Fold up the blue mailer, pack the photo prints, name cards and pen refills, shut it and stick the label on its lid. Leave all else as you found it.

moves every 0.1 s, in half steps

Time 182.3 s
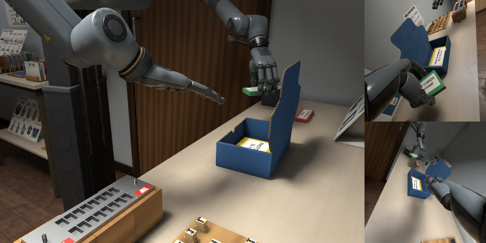C520 R495554389515598509585482550029t558603574i533642596m506653601r478644597e407448365 L561562483500600500487500599053t518488624i527418625m506418625r484419621e524479581

L460512403500522500500
L474512399500520500500
L478512397500520500500t500486498
L479510399500518500500e529524414
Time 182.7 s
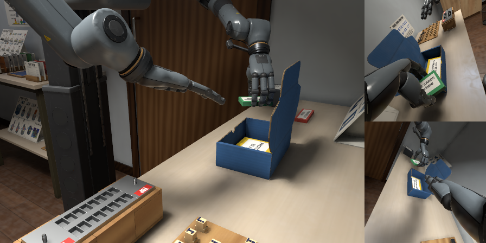C520 R495554389515598509585482550029t558603574i533642596m506653601r478644597e407448365 L554565461500600500503500600053t518488624i527418625m506418625r484419621e530487566

L479510399498518501500e526520409
L481510398497518499500e519520408
L478512397499518498500e512518405
L479510404499516498500
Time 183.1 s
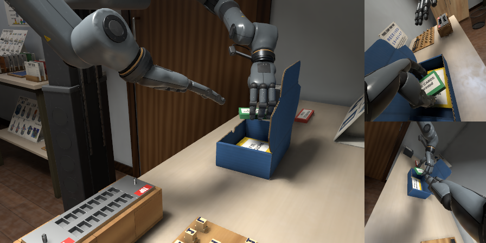C520 R495554389515598509585482550029t558603574i533642596m506653601r478644597e407448365 L549568439500600500517500599053t517488623i527418625m506418625r484419621e534491545

L488504442
L496500481
L501498502500500500500
hold
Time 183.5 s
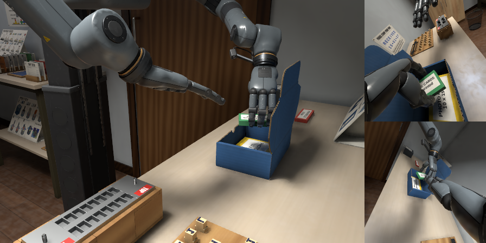C520 R495554389515598509585482550029t558603574i533642596m506653601r478644597e407448365 L547568431500600500521500598053t517488623i527418625m506418625r484418621e535492538

hold
hold
hold
L510536497
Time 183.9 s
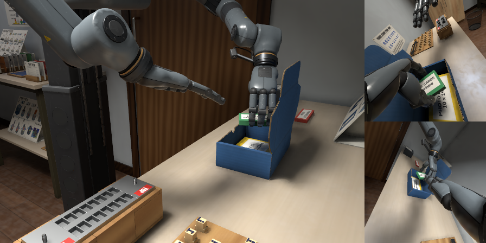C520 R495554389515598509585482550029t558603574i533642596m506653601r478644597e407448365 L547568431500600500521500598053t517488623i527418625m506418625r484418621e535492538

L517574497
L513584499
L506576499
L500558500499500498500
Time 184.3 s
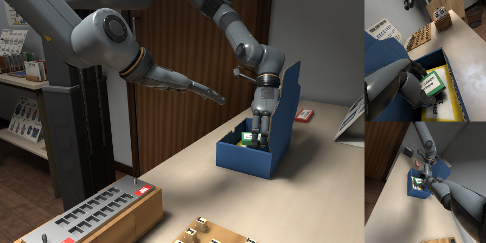C520 R495554389515598509585482550029t558603574i533642596m506653601r478644597e407448365 L550585431499600501521500598053t517488623i527418625m506418625r484418621e530499531

L498538501
hold
L501506502
hold
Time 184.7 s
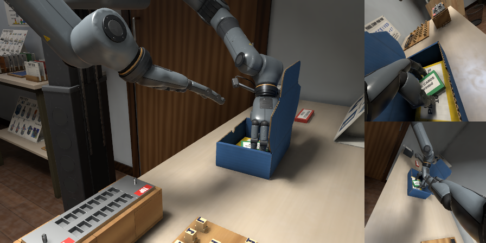C520 R495554389515598509585482550029t558603574i533642596m506653601r478644597e407448365 L549589431500600500521500598053t517488623i527418625m506418625r484419621e528501529

hold
Lt500490499i500505499m500503499r500501500
Lt500496500i500502500m500501500
Lt500501500i500499500m500499500r500499500
Lt500501500i500499500m500498500r500498500
Lt500502500i500498500m500498500r500498500
Lt500502500i500497500m500497500r500497500
Lt500505500i501494500m500494500r500495500
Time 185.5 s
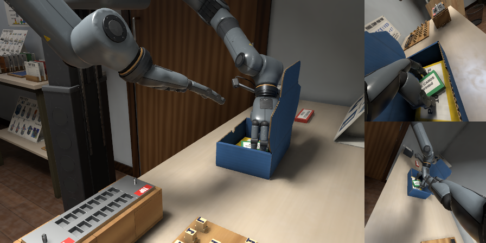C520 R495554389515598509585482550029t558603574i533642596m506653601r478644597e407448365 L550589431500600500521500598058t517491623i527416625m506417624r484416621e528501529

Lt500504500i501494500m500493501
Li501495500
Li500498500m500495501
Li500501500
Li500502500
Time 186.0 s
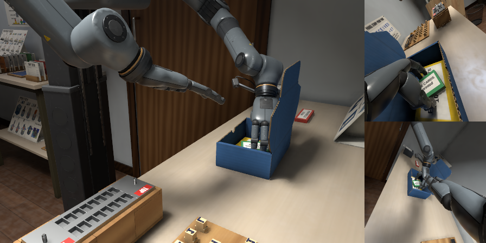C520 R495554389515598509585482550029t558603574i533642596m506653601r478644597e407448365 L550589431500600500521500598067t517495623i527411625m506412624r484412621e528501529

L497500499
L497488499
L500470500
L500446500m500501500e522474522
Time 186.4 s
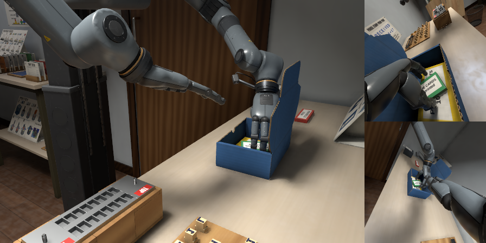C520 R495554389515598509585482550029t558603574i533642596m506653601r478644597e407448365 L550585431500600500521500598068t517495623i527412625m506409625r484412621e529500530

L498430501m500503500
L493424504
L486426508
L472432516
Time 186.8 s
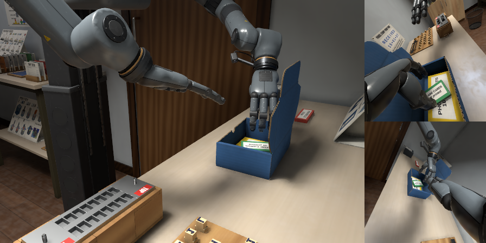C520 R495554389515598509585482550029t558603574i533642596m506653601r478644597e407448365 L547569432501600500521500598067t517495623i527412625m506412625r484412621e534493537

L465444523
L475468517
L490490506
hold
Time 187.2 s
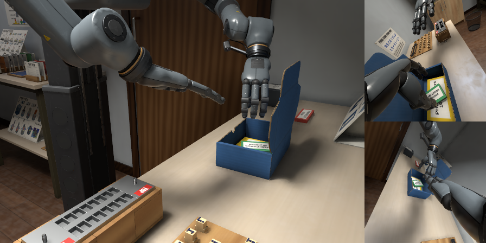C520 R495554389515598509585482550029t558603574i533642596m506653601r478644597e407448365 L543563435501600500521500598067t517495623i527412625m506412625r484412621e535491544

hold
L514500540501486502500r500499500
L526496585500474500500
L530496608500468500500
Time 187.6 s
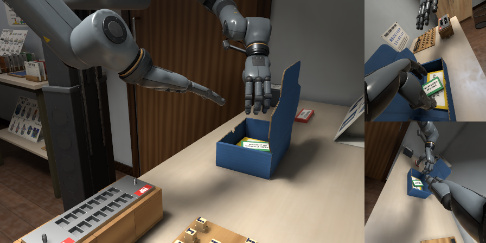C520 R495554389515598509585482550029t558603574i533642596m506653601r478644597e407448365 L547563446500600500508500600067t517495623i527412625m506412625r484411621e533491553

L530496608500468500500
L529498603500468500500
L529498599500466500500
L529500599500466500500
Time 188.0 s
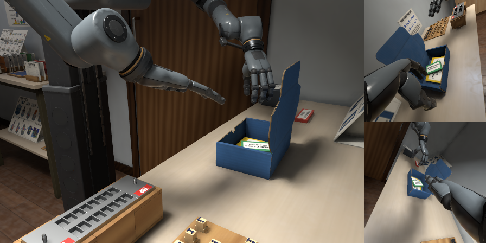C520 R495554389515598509585482550029t558603574i533642596m506653601r478644597e407448365 L554562468500600499483501599067t517495623i527412625m506412625r484411621e526488573

L534498598500468500500
L543500595501468502500
L557502587501466502500
L573506571502468499500e487482521
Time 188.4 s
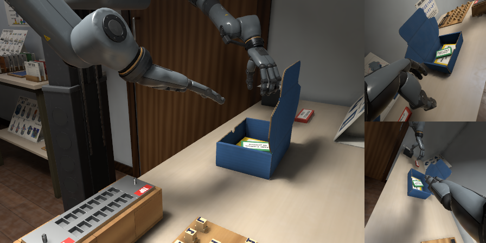C520 R495554389515598509585482550029t558603574i533642596m506653601r478644597e407448365 L564562488500600499459500591067t517495623i527412625m506412625r484411621e518483585

L585506555502470499500
L595508545500470500500
L597508541500470500500
L596508539502470499500
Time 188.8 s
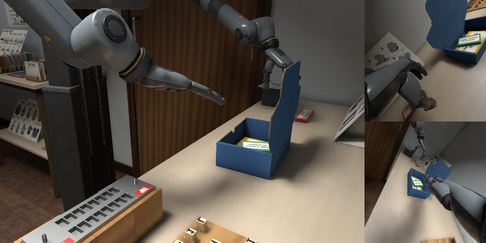C520 R495554389515598509585482550029t558603574i533642596m506653601r478644597e407448365 L585564498499600500440500580067t517495623i527412625m506412625r484411621e519482584

L598508538501470497500
L598508538499470498500
L598510538499470498500
L595518537501472497500
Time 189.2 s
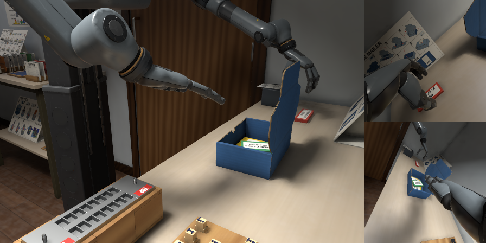C520 R495554389515598509585482550029t558603574i533642596m506653601r478644597e407448365 L606567506499600499424500565067t517495623i527412625m506412625r484411621e523486578

L586532533502474499500
L560560523502482499500
L530580513501492497500
L509558504
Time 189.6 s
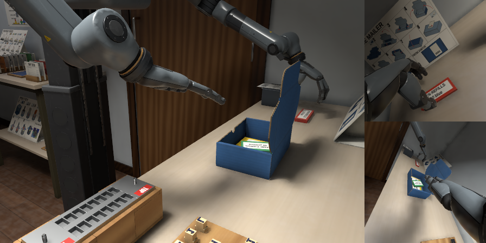C520 R495554389515598509585482550029t558603574i533642596m506653601r478644597e407448365 L616578510499600500417499556067t517495623i527412625m506412625r484411621e527492566

L500522500
hold
hold
L496534505
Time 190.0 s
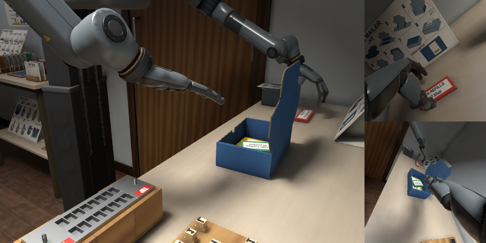C520 R495554389515598509585482550029t558603574i533642596m506653601r478644597e407448365 L616581510500600500417500556067t517495623i527412625m506412625r484411621e527494565

L492566509
L492566507
L499544503
L500522500
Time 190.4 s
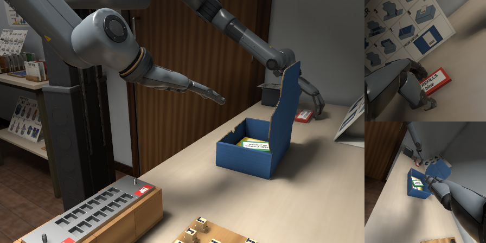C520 R495554389515598509585482550029t558603574i533642596m506653601r478644597e407448365 L615593511500600500417500556067t517495623i527412625m506412625r484411621e526498558

hold
hold
hold
hold
Lt500493500i499505500m500506499r501506500
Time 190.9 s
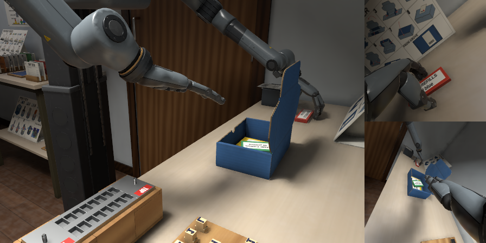C520 R495554389515598509585482550029t558603574i533642596m506653601r478644597e407448365 L615594511500600500417500556066t517495623i527412625m506412625r484411621e526499558

Lt500488500i499511500m500511499r501512500
Lt500488500i499512500m500512500r501512500
Lt500489500i499512500m500512500r501512500
Lt500491500i500505500m500505500r500505500
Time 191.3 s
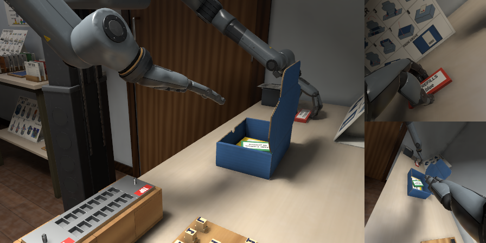C520 R495554389515598509585482550029t558603574i533642596m506653601r478644597e407448365 L615594511500600500417500556042t517483624i526425625m506426625r485426621e526499558

Lt500501500i500501500m500499500r500505500
Lt500495499i500502499m500500499r500501500
Lt500490498i500506499m500502499
Lt501487498m500503499r500501500
Lt501486498i499508499m500505499
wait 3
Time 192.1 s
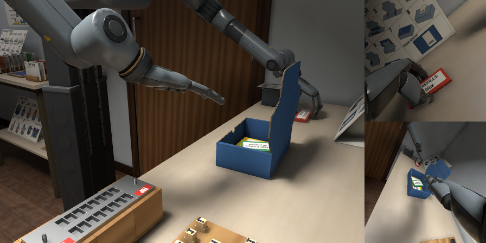C520 R495554389515598509585482550029t558603574i533642596m506653601r478644597e407448365 L615594511500600500417500556040t517482623i526426625m506426624r485426621e526499558

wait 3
L498494501
L498480501e504486519
L500456500e502476536
L500426500
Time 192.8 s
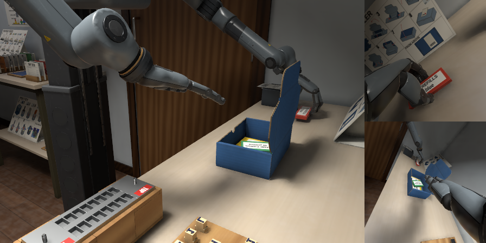C520 R495554389515598509585482550029t558603574i533642596m506653601r478644597e407448365 L615589511500600500417500556040t517482623i526426625m506426624r485426621e526496562

L497406499
L497400499
L497402499
L499400498
